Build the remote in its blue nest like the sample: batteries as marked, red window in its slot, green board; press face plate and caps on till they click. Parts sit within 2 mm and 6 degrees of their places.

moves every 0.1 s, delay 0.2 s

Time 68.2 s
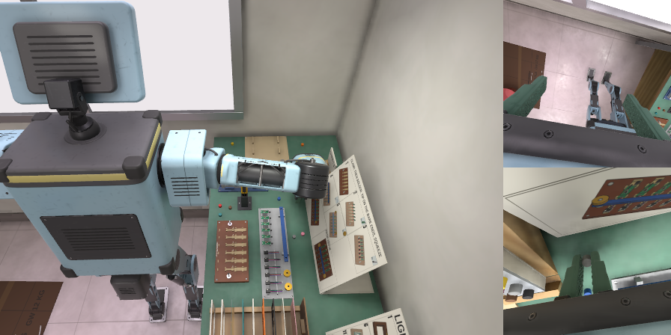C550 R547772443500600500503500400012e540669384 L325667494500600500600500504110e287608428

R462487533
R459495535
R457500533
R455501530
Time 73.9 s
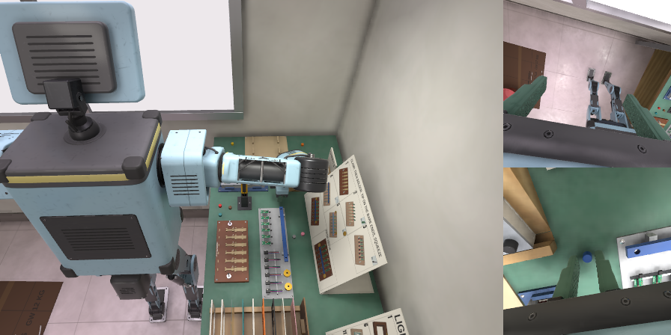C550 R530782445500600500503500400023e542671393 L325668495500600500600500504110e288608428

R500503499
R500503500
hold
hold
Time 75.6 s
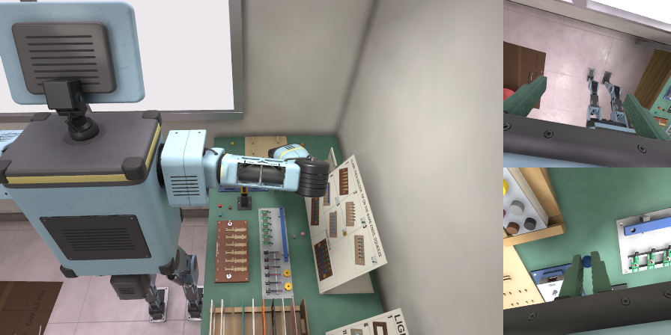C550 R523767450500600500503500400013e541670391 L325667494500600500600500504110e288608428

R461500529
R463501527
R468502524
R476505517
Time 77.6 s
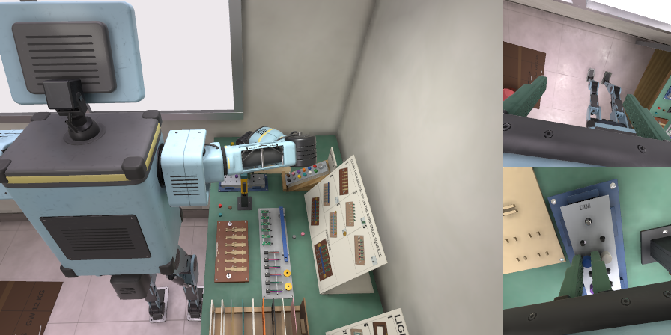C550 R497775469500600500503500400013e538678421 L325667494500600500600500504110e288608428

R500501500
R500500500
hold
hold
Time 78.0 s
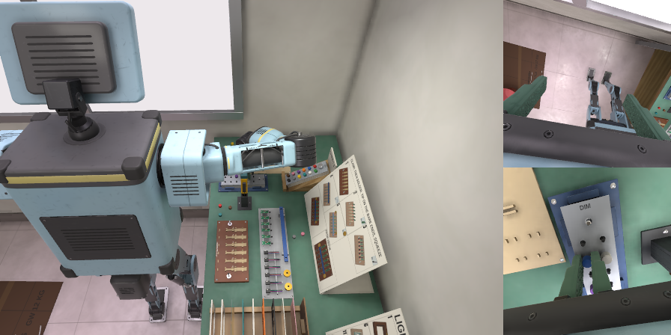C550 R497775469500600500503500400013e538678421 L325668495500600500600500504110e288608428

hold
R500500500500500500510
R500500500500500500503
R500499500
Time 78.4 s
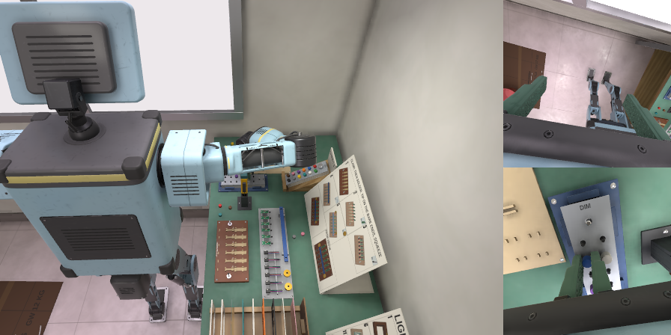C550 R497775469500600500503500400013e538678421 L325667495500600500600500504110e288608428

R500491499
R503482498
R518484492
R534491484
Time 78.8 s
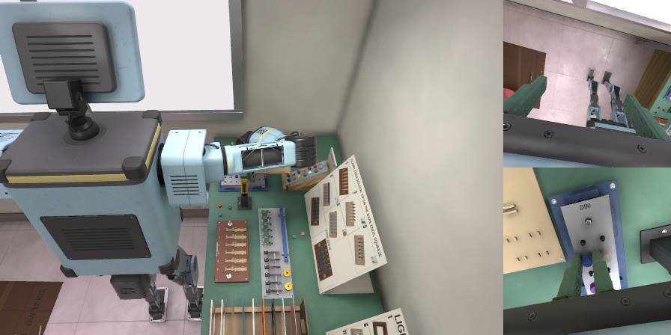C550 R497772469500600500503500400016e539677419 L325667495500600500600500504110e288608428

R543496478
R546499475
R543500471e502492457
R539500465
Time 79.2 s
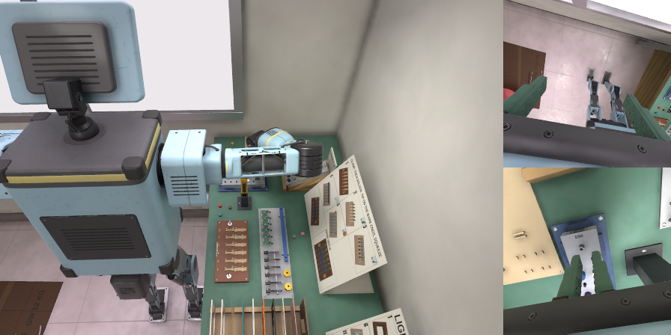C550 R512769462500600500503500400016e542672403 L325667495500600500600500504110e288608428

R535500460
R530501455
R527500454
R525500454
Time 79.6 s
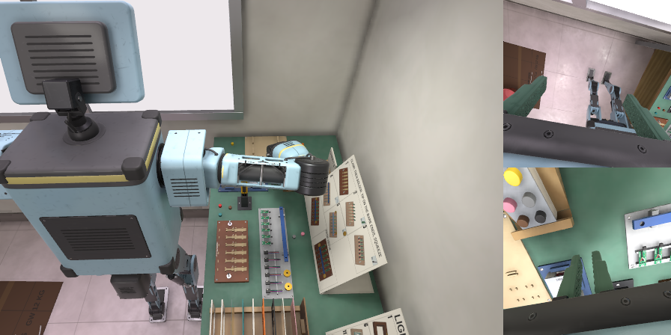C550 R530769444500600500503500400016e540668383 L325668495500600500600500504110e288608428

R524501453e487489462
R524501452e485490464
R524500453e485489469
R524501453e486489473
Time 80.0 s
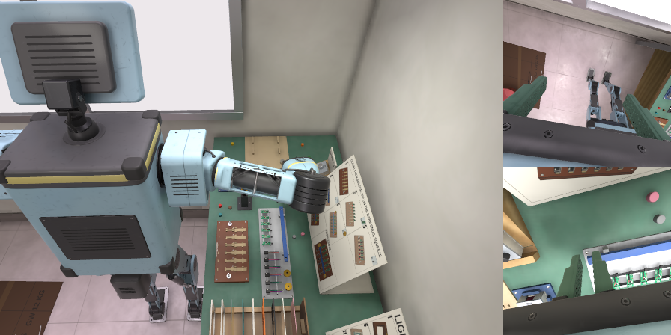C550 R539769426500600500503500400016e535663367 L325668495500600500600500504110e288608428

R521505459e489494480
R518510465e493499487
R512513478e497503495
R506512490
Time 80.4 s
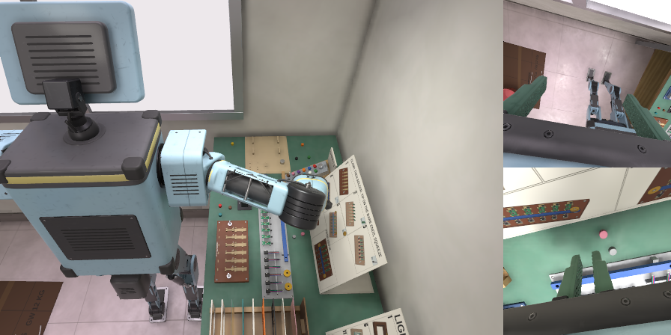C550 R549770407500600500503500400016e530660357 L325667494500600500600500504110e288608428

R503507496
R501502499
hold
hold
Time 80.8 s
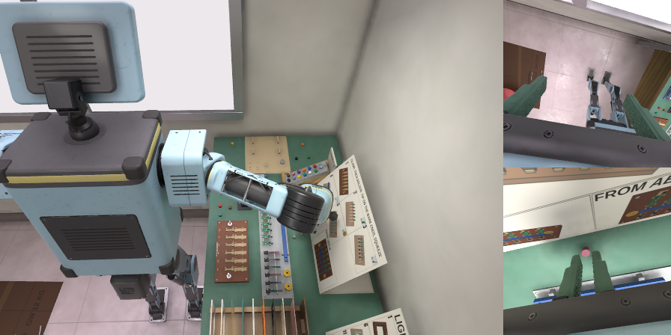C550 R551774403500600500503500400016e531661358 L325667495500600500600500504110e288608428

R499508502499500500508
R499515503
R499516502500499499500
R499513501e503508505
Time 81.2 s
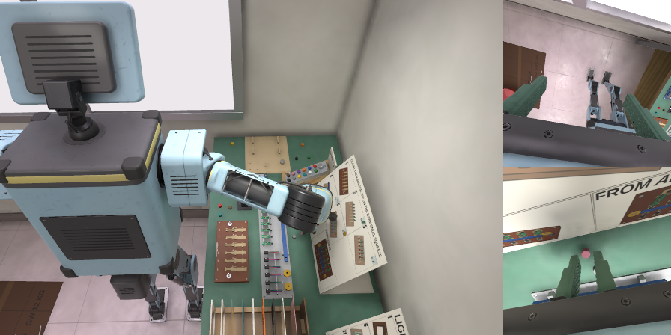C550 R551778403500600500503500400024e532663360 L325667495500600500600500504110e288608428

R500509500
R500505500
R500504500
R500504500
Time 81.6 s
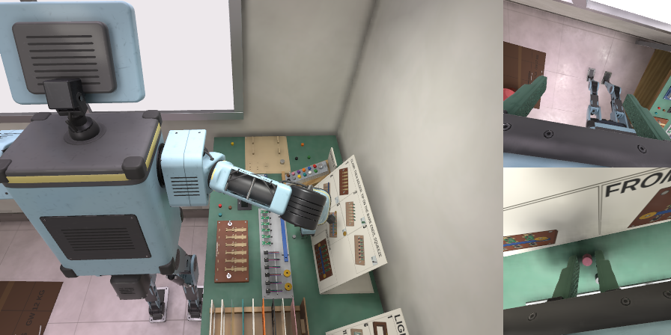C550 R551782403500600500503500400024e533665362 L325667494500600500600500504110e288608428

hold
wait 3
R500501500500500500476
hold
hold
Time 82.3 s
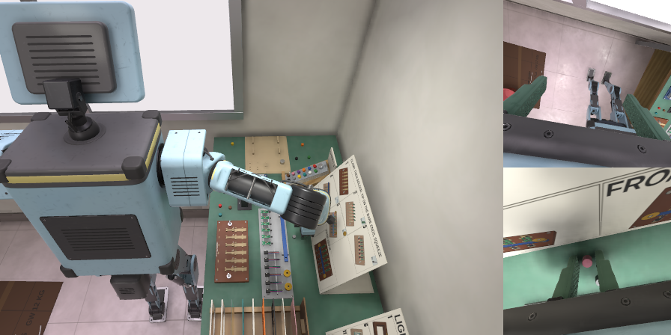C550 R551783403500600500503500400024e533666362 L325668495500600500600500504110e288608428

hold
R500497500
R500491500
R498480503
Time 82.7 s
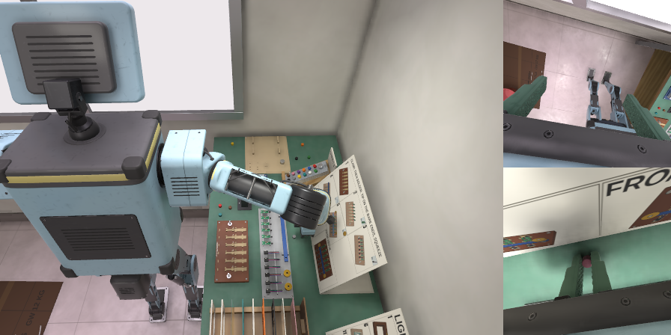C550 R551783403500600500503500400013e533665362 L325668495500600500600500504110e288608428

R496468507e492485487
R491465518e494487491
R484472532500501501500e501493503
R479483543e509501517
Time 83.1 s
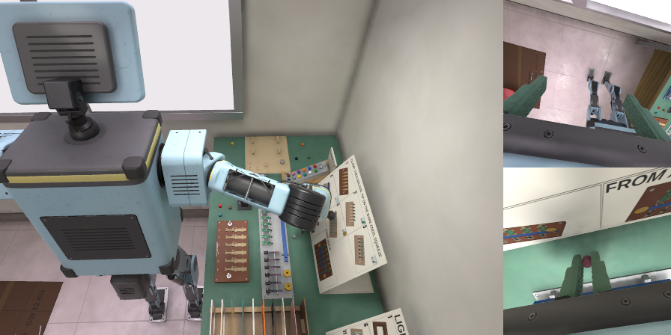C550 R550772406501600500503500400013e531660358 L325667494500600500600500504110e288608428

R477493550e514508526
R476499551e516512532
R475500550e516514536
R475499550e514514539
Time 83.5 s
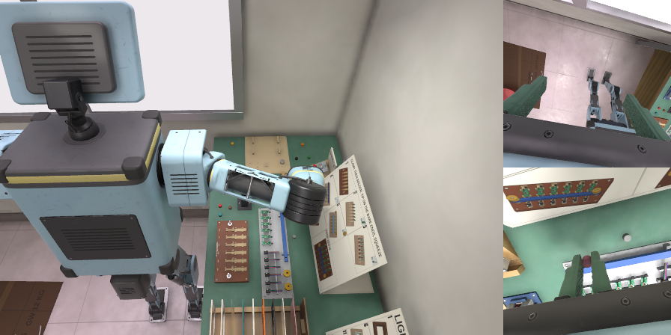C550 R539766427500600500503500400013e536663369 L325668495500600500600500504110e288608428

R476500550e512515542
R476501550
R475499551
R471500547
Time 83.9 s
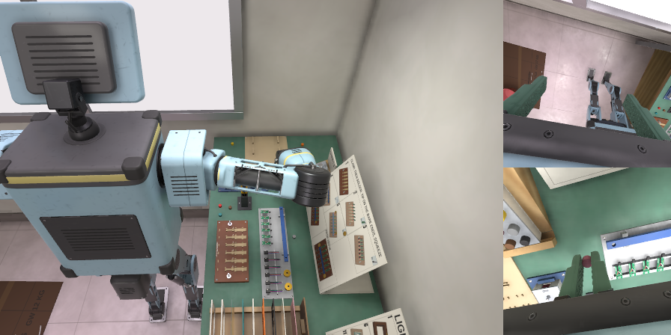C550 R530766446500600500503500400013e541669387 L325668495500600500600500504110e288608428

R465500542
R458500532
R451500520
R446500510
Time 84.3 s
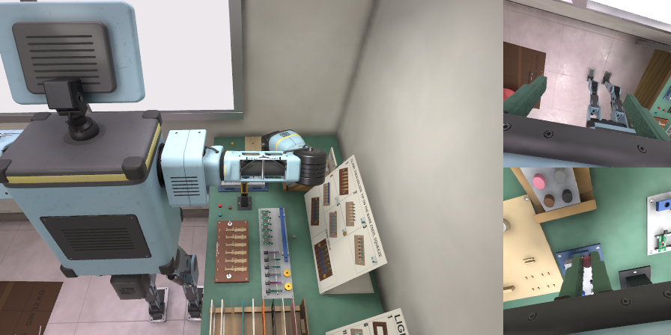C550 R516766465500600500503499400013e541673407 L325667495500600500600500504110e288608428

R444500503
R447501500
R452502499e490507533
R462504499e490505529
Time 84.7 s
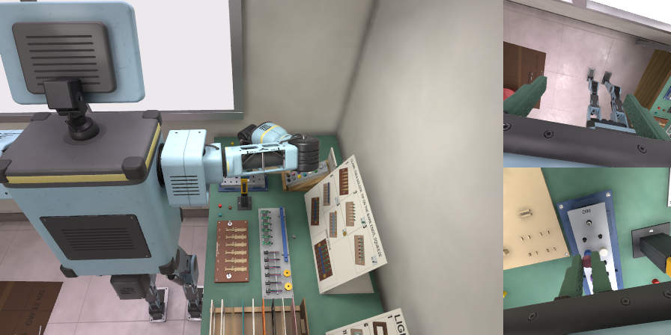C550 R490766469501600500503500400013e538677421 L325667495500600500600500504110e288608428

R475506500
R487507499
R496503500
hold
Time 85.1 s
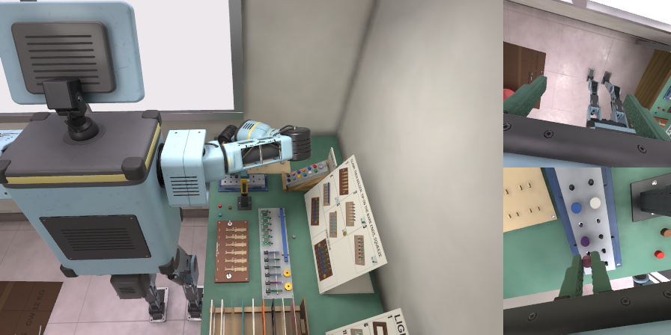C550 R478768468500600500503500400013e535680431 L325668495500600500600500504110e288608428

hold
hold
R500506500
R501511499
R501512499
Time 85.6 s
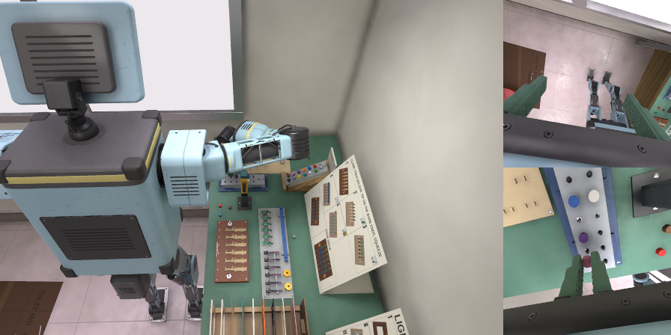C550 R478769468500600500503500400013e534680431 L325667495500600500600500504110e288608428

R501509500
R500507500
R499506500
R500506500
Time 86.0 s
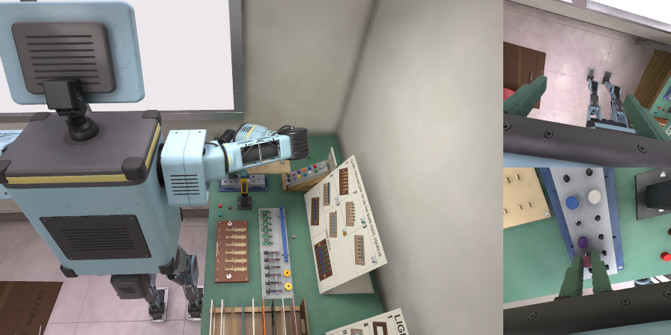C550 R478773468500600500503500400013e534681432 L325667495500600500600500504110e288608428

R500506500
R500506500
R500506500
R500503500
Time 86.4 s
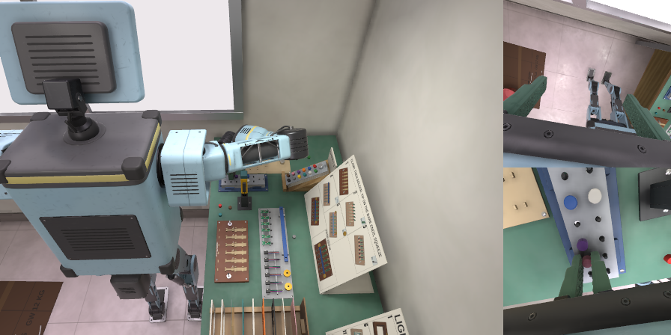C550 R478775468500600500503500400013e533682433 L325667494500600500600500504110e288608428

R500501500
R500500500
hold
hold
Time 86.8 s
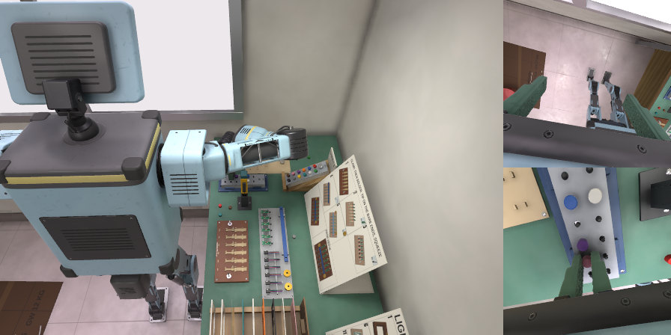C550 R478775468500600500503500400013e533682433 L325668495500600500600500504110e288608428

hold
R500500500500500500511
hold
hold
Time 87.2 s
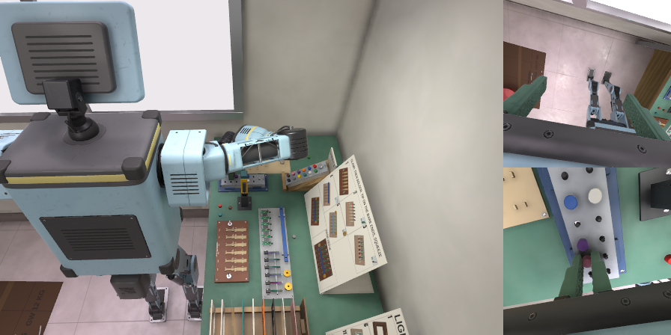C550 R478775468500600500503500400013e533682432 L325667495500600500600500504110e288608428

hold
R500499500
R500491500
R504482502
R519484508
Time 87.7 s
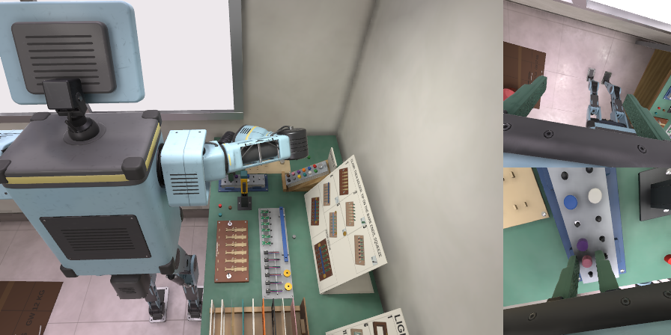C550 R478774468500600500503500400024e534682432 L325667495500600500600500504110e288608428

R536491515
R547496521
R551499522
R551500522
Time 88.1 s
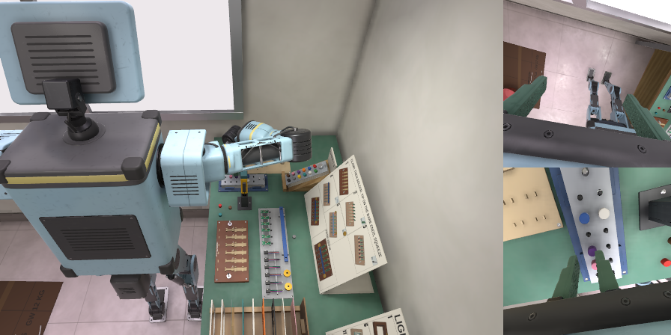C550 R489769473500600500503500400024e537678425 L325667494500600500600500504110e288608428

R551500522
R551500523
R552500523e499497504
R551500522e498498508
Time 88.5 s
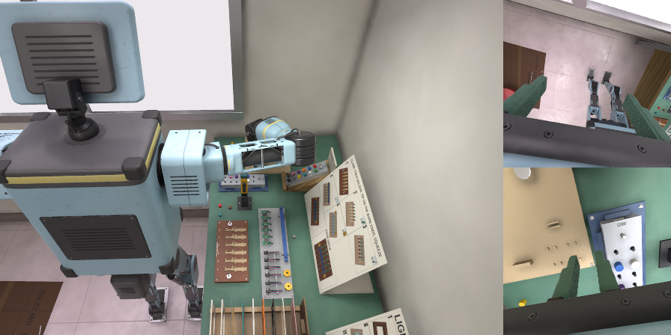C550 R511769483500600499503499400024e538677423 L325667495500600500600500504110e288608428

R550499523e496500512
R551500522
R550500522
R546506519
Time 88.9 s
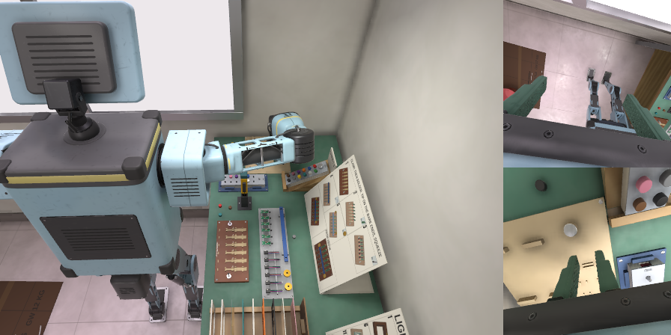C550 R533769493500600499503499400024e536677428 L325667495500600500600500504110e288608428

R539510517
R525513512
R513513506
R505508502
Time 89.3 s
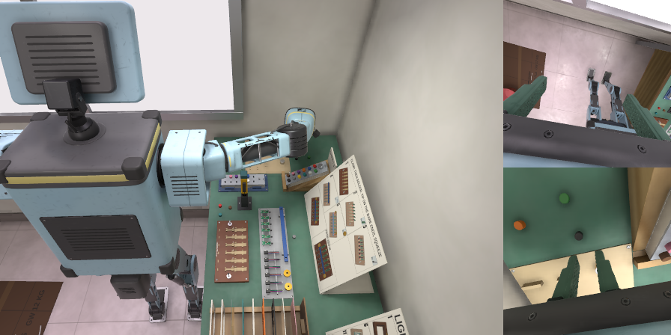C550 R552772502499600499503499400024e531682438 L325668495500600500600500504110e288608428

R501503500
R499501500501500500500
hold
hold
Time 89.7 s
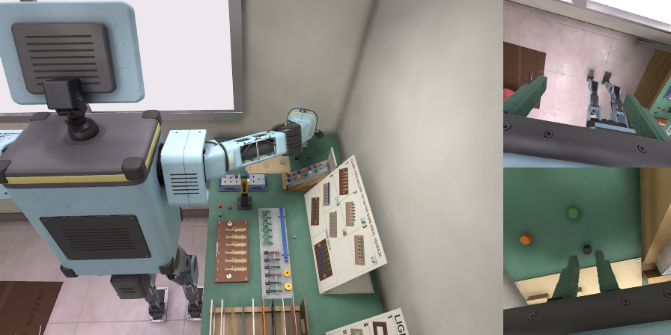C550 R554774502500600500503500400024e530684439 L325667494500600500600500504110e288608428

R500508500
R501515500
R501517500
R500514500
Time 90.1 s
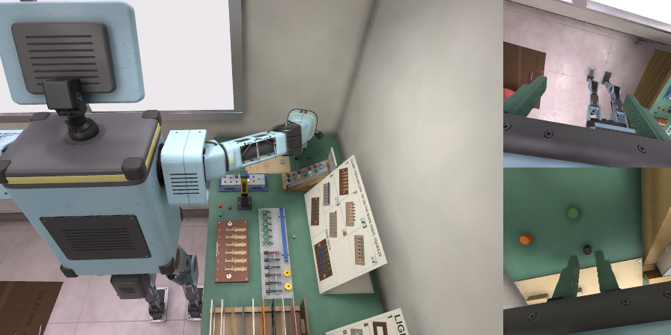C550 R554777502500600500503500400024e529686440 L325667494500600500600500504110e288608428

R500509500
R500504500
R500503500
R500503500
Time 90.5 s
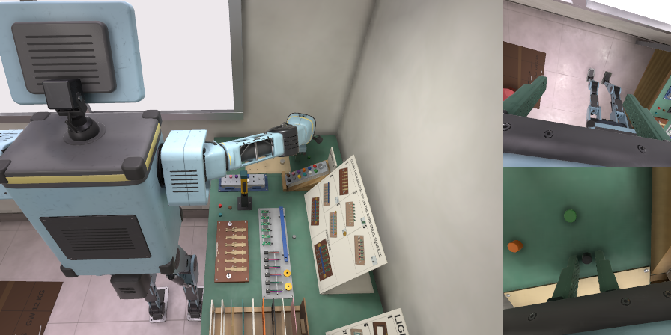C550 R554782502500600500503500400024e527689442 L325667495500600500600500504110e288608428

R500502500
R500502500
hold
hold
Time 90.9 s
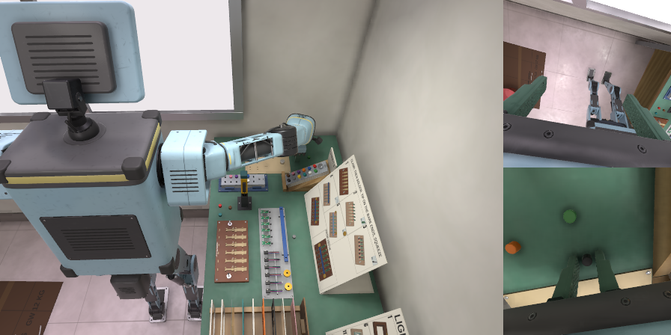C550 R554783502500600500503500400024e527689442 L325667495500600500600500504110e288608428

hold
hold
R500501500500500500476
hold
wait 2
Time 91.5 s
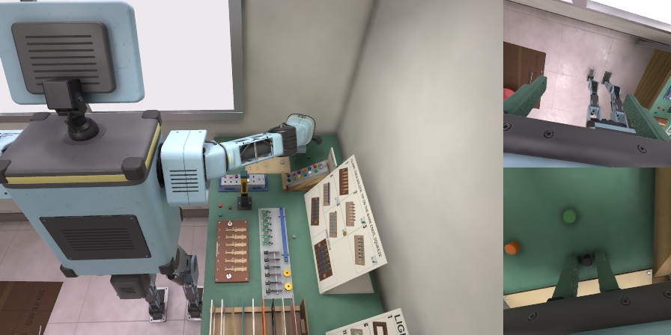C550 R554783502500600500503500400015e527689442 L325668494500600500600500504110e288608428

R500497501
R500490501
R499480499
R494469497
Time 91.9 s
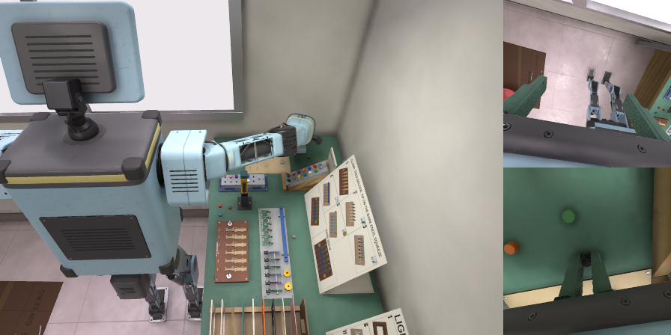C550 R554782502500600500503500400013e527688441 L325668495500600500600500504110e288608428

R485466492
R471470486
R461481481
R455491479
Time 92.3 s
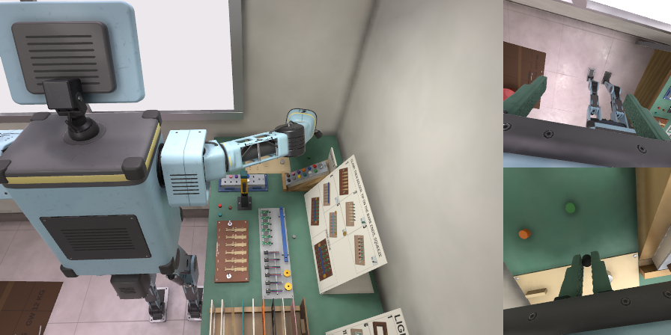C550 R547768499500600501503501400013e534679431 L325667495500600500600500504110e288608428

R453498478
R453500478
R453501477
R453501477
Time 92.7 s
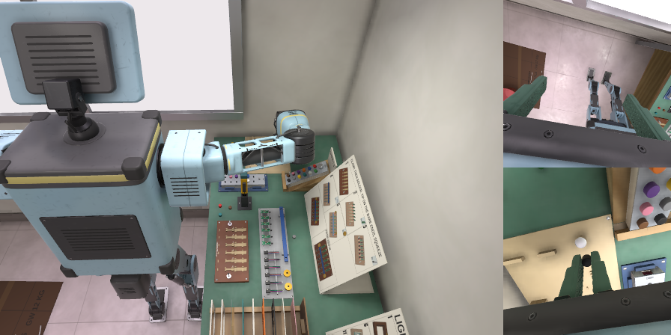C550 R530766490500600501503501400013e538676422 L325668495500600500600500504110e288608428

R453501477
R454501478e500498501
R453500478
R452500478
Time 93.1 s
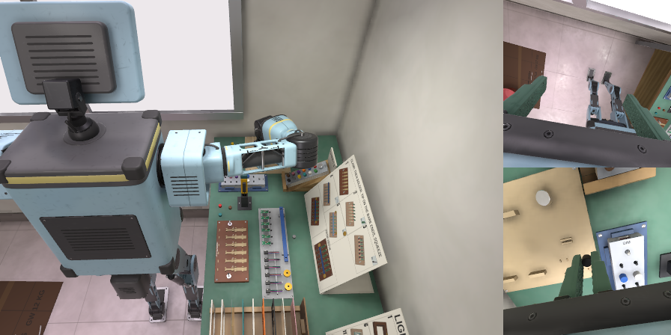C550 R509766480500600501503501400013e539675420 L325667495500600500600500504110e288608428

R453501477
R453501477
R455501478
R460503481
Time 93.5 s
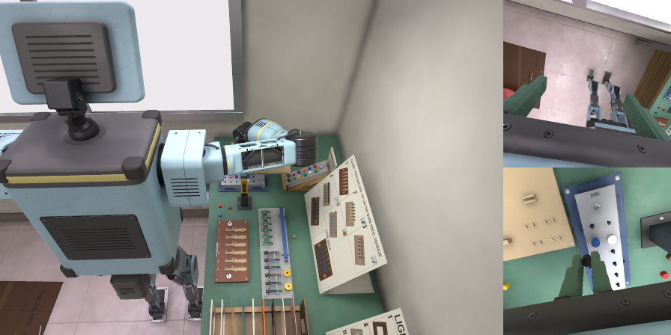C550 R486766469500600501503501400013e538677424 L325667494500600500600500504110e288608428

R469505485
R479506490
R489505495
hold
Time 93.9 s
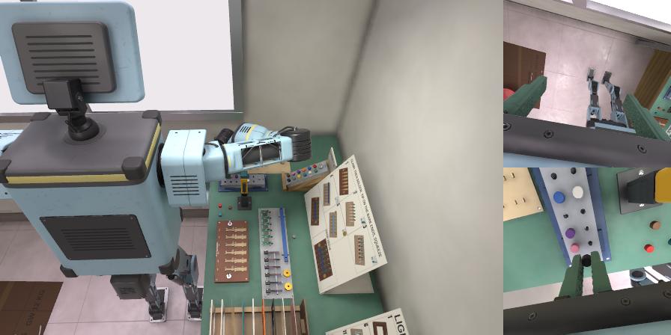C550 R473768462500600500503500400013e535681431 L325667495500600500600500504110e288608428

R500501500
hold
hold
hold
R500506499e498499505
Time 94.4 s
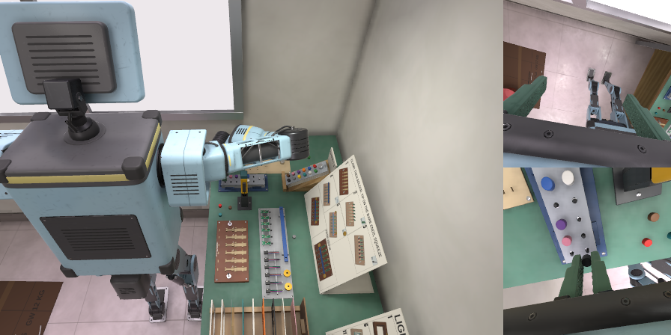C550 R472768462500600500503500400013e534681432 L325667495500600500600500504110e288608428

R499511499e497501507
R499511500e497504505
R500509500
R500507499
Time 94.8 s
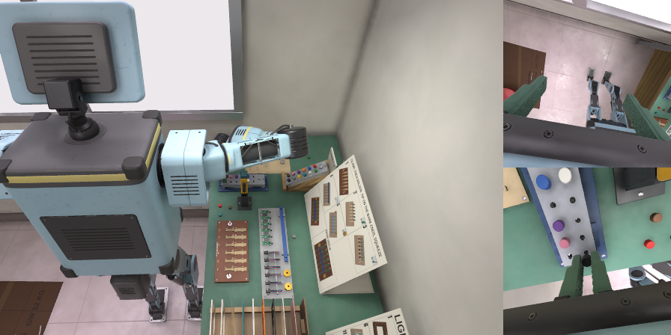C550 R471772462500600500503500400013e533682434 L325667495500600500600500504110e288608428

R500506500
R500506500
R500507500
R499506500
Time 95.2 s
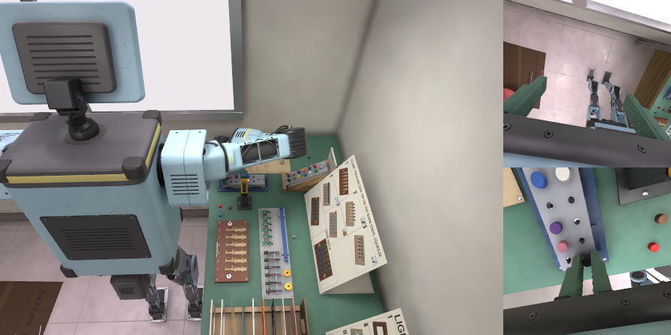C550 R472775461500600500503500400013e533683434 L325667495500600500600500504110e288608428

R499505500
R499503500
R499500500
hold
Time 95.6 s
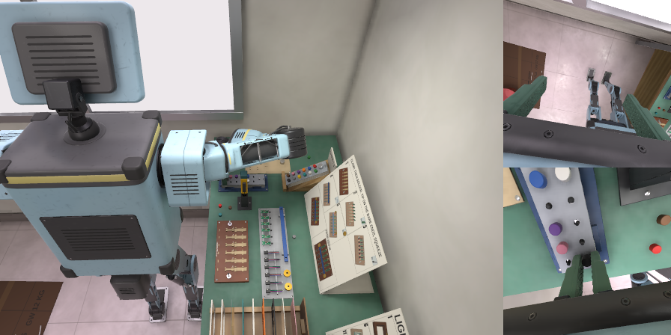C550 R472775462500600500503500400013e532683435 L325668494500600500600500504110e288608428

hold
hold
R499500500
R499500500499500500511
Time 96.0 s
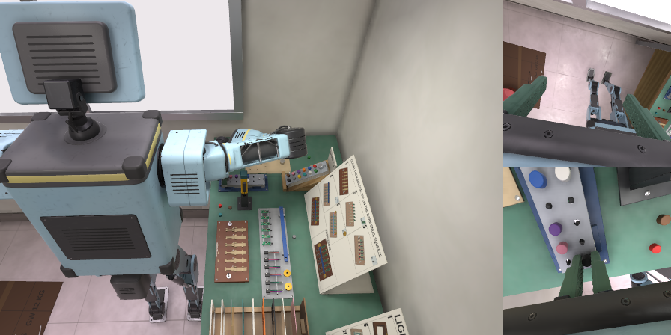C550 R472775462500600500503500400013e533683434 L325667494500600500600500504110e288608428

hold
hold
hold
R501498500
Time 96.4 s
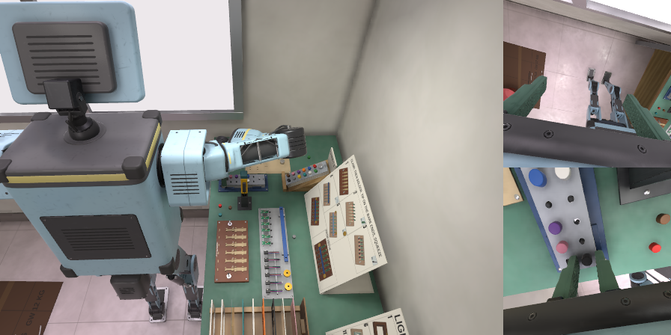C550 R471775462500600500503500400024e532683435 L325667495500600500600500504110e288608428

R501490500
R503483501
R519485506
R538491512
R549496515
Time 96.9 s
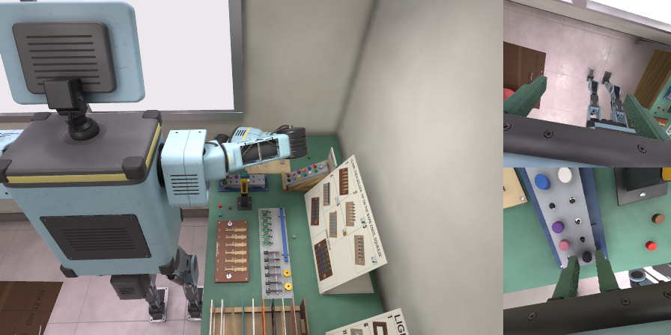C550 R473770462500600500503500400024e535681431 L325667495500600500600500504110e288608428

R552498517
R553499517
R552500516
R553500515
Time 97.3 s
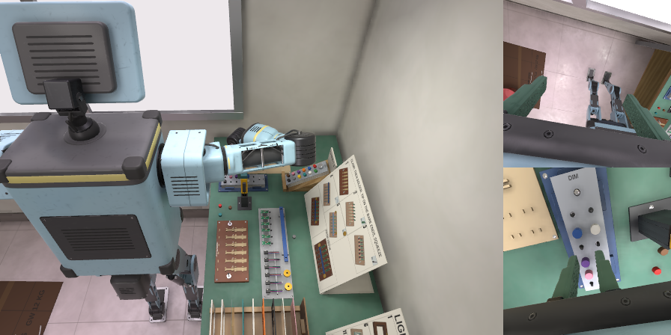C550 R496769470500600499503500400024e539676419 L325667495500600500600500504110e288608428

R553500511
R550500495
R544500477
R531500461
